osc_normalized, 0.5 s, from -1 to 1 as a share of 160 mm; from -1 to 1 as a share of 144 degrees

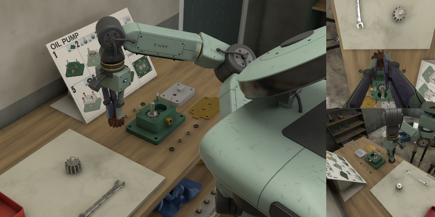R 631 71 181, 0 0 -100, 98 21 0, 12. Base. Camera -154 598 848, 61 -55 -57, -67 -75 1

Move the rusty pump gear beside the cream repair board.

[-0.073, 0.280, -0.504, 0.000, 0.000, 0.000, 1.00, 0.000, 0.000, 0.000]
